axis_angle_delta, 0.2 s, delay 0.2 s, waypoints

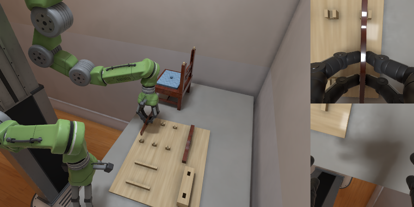R 440 -150 128, 0 1 -100, 39 -92 -1, 126, tips 18 -74 147, 18 74 147, -18 74 147, -18 -74 147. L 448 250 79, 6 -20 -98, -99 -11 -4, 0, tips 18 9 143, 18 -8 143, -18 -8 143, -18 8 144. Base. Camera 753 -339 735, -32 70 -64, 91 41 0

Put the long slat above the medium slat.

right position: 0.0 0.0 0.0
left position: 1.1 9.8 11.2; rotation: 0.08 -0.99 -0.14 11.9; gripper: 0.0; thumb: 0.0 -2.3 -1.4; index: 0.0 3.2 -2.1; middle: 0.0 3.4 -2.3; ring: 0.0 -3.5 -2.5
base: 0.0 0.0 0.0
